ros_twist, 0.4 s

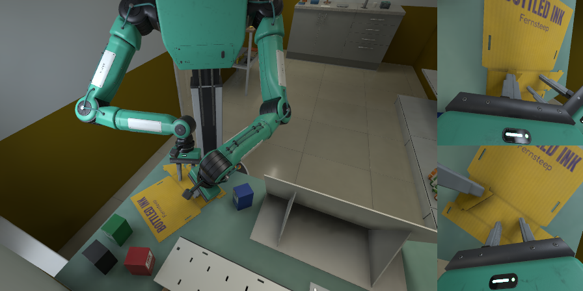R 489 -102 16, 34 -5 -94, -15 -99 0, 40. L 579 -63 29, -22 -34 -92, -76 -53 37, 0. Base. Camera 1039 -8 672, -74 5 -67, 7 100 -1

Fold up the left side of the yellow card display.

right_twist: {linear: {x: -0.001, y: 0.000, z: 0.000}, angular: {x: 0.00, y: 0.00, z: 0.00}}
right_gripper: {position: 0.040}
left_twist: {linear: {x: -0.007, y: -0.004, z: -0.017}, angular: {x: 0.01, y: -0.02, z: 0.06}}
left_gripper: {position: 0.000}
cmd_vel: {linear: {x: 0.000, y: 0.000}, angular: {z: 0.000}}
